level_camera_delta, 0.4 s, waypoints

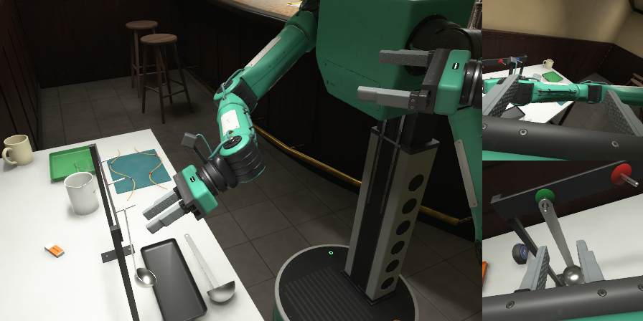R -173 466 552, -83 43 -35, -35 7 93, 36. L 214 195 579, -85 7 52, 50 -21 84, 110. Camera 749, 0 52 85, 100 1 0

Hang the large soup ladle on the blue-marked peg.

R515528550487529460500 L500500500500500500500
